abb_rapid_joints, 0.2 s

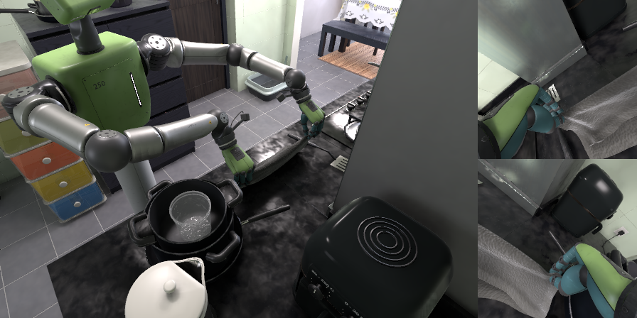R joints 93 2 -106 88 56 -82 106, 550 93 967, 0 0 -100, 98 -22 0, 0, tips 16 35 124, 22 49 125, 7 49 126, -13 47 122, -28 49 110. L joints 56 64 -55 84 72 -55 5, 622 427 968, 1 0 -100, -98 20 -1, 0, tips 14 -37 125, 19 -54 126, 3 -51 126, -13 -47 122, -27 -49 109. Camera 917 -414 1659, -44 58 -69, 81 59 -3
T_ROB_R: MoveAbsJ [92.6,1.6,-106.0,88.1,56.2,-82.0,106.2], vmax, fine, tool0;
T_ROB_R: g_MoveTo 0.0;
T_ROB_R: Set_thumb [15.5,35.0,123.7];
T_ROB_R: Set_index [22.2,48.9,125.2];
T_ROB_R: Set_middle [7.1,48.7,126.0];
T_ROB_R: Set_ring [-12.8,46.5,122.0];
T_ROB_R: Set_little [-27.9,48.6,109.6];
T_ROB_L: MoveAbsJ [55.7,63.6,-54.6,83.9,72.1,-54.8,4.8], vmax, fine, tool0;
T_ROB_L: g_MoveTo 0.0;
T_ROB_L: Set_thumb [14.4,-37.2,125.0];
T_ROB_L: Set_index [19.5,-53.5,126.4];
T_ROB_L: Set_middle [3.4,-50.8,126.2];
T_ROB_L: Set_ring [-12.5,-46.9,121.7];
T_ROB_L: Set_little [-27.2,-48.9,109.4];

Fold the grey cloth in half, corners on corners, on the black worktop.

T_ROB_R: MoveAbsJ [95.9,1.5,-103.1,93.0,59.7,-86.9,107.9], vmax, fine, tool0;
T_ROB_R: g_MoveTo 0.1;
T_ROB_R: Set_thumb [18.4,64.8,110.6];
T_ROB_R: Set_index [19.1,31.4,116.4];
T_ROB_R: Set_middle [5.1,38.6,120.4];
T_ROB_R: Set_ring [-12.8,47.3,121.9];
T_ROB_R: Set_little [-27.8,48.5,109.6];
T_ROB_L: MoveAbsJ [56.8,68.9,-53.1,89.8,74.9,-58.4,6.1], vmax, fine, tool0;
T_ROB_L: Set_thumb [19.5,-71.5,108.4];
T_ROB_L: Set_index [19.5,-33.1,117.4];
T_ROB_L: Set_middle [4.5,-40.2,120.9];
T_ROB_L: Set_ring [-12.5,-47.1,121.7];
T_ROB_L: Set_little [-27.1,-48.8,109.4];
